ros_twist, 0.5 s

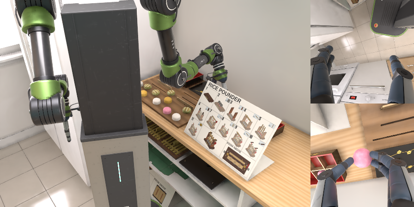R 294 -579 127, 0 -1 -100, 93 36 0, 36, tips 0 -28 145, 12 25 147, -12 26 147. L 145 224 124, 25 1 -97, -97 -5 -25, 126, tips 0 75 145, 12 -74 147, -12 -74 147. Base. Camera -1011 -32 987, 82 -12 -56, -16 -99 -2

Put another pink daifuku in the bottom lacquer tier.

right_twist: {linear: {x: -0.198, y: -0.175, z: 0.039}, angular: {x: 0.07, y: -0.07, z: -0.52}}
right_gripper: {position: 0.022}
right_thumb: {thumb_x: 0.000, thumb_y: 0.003, thumb_z: 0.000}
right_index: {index_x: 0.000, index_y: -0.002, index_z: 0.000}
right_middle: {middle_x: 0.000, middle_y: -0.004, middle_z: 0.000}
left_twist: {linear: {x: -0.001, y: -0.001, z: 0.000}, angular: {x: 0.00, y: 0.00, z: 0.00}}
left_gripper: {position: 0.126}
left_thumb: {thumb_x: 0.000, thumb_y: 0.000, thumb_z: 0.000}
left_index: {index_x: 0.000, index_y: 0.000, index_z: 0.000}
left_middle: {middle_x: 0.000, middle_y: 0.000, middle_z: 0.000}
cmd_vel: {linear: {x: 0.000, y: 0.000}, angular: {z: 0.000}}
